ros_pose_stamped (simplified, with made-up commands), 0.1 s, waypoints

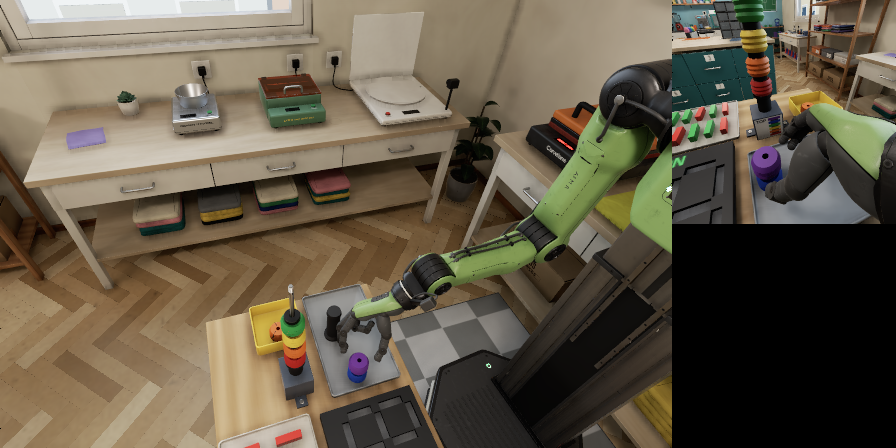R 542 -151 70, 36 45 -82, 78 -63 0, 57, tips 15 11 124, 24 83 126, 6 83 125, -10 41 66. Base. Camera 772 172 815, -31 -65 -69, -92 38 5
pose: {position: {x: 0.5417, y: -0.1512, z: 0.0700}, orientation: {x: -0.861, y: -0.411, z: -0.271, w: 0.130}}
gripper: {position: 0.0571}
thumb: {thumb_x: 0.0152, thumb_y: 0.0107, thumb_z: 0.1245}
index: {index_x: 0.0238, index_y: 0.0828, index_z: 0.1256}
middle: {middle_x: 0.0062, middle_y: 0.0829, middle_z: 0.1255}
ring: {ring_x: -0.0098, ring_y: 0.0406, ring_z: 0.0661}
base: {forward: 0.0000, left: 0.0000, turn_left: 0.000}

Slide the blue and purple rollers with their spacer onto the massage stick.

pose: {position: {x: 0.5455, y: -0.1419, z: 0.0400}, orientation: {x: -0.862, y: -0.409, z: -0.271, w: 0.129}}
gripper: {position: 0.0482}
thumb: {thumb_x: 0.0152, thumb_y: 0.0166, thumb_z: 0.1240}
index: {index_x: 0.0237, index_y: 0.0808, index_z: 0.1251}
middle: {middle_x: 0.0062, middle_y: 0.0799, middle_z: 0.1250}
ring: {ring_x: -0.0098, ring_y: 0.0406, ring_z: 0.0652}
base: {forward: -0.0001, left: 0.0000, turn_left: 0.000}
